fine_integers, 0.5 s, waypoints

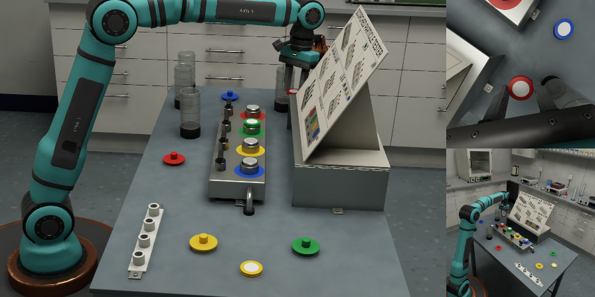R 506 590 101, -2 -13 -99, -99 16 0, 43. Base. Camera 1332 -956 753, -51 74 -44, 81 58 2
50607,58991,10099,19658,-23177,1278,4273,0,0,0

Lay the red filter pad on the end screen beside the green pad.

46601,47374,13525,20577,-22325,1274,3301,2,8,2
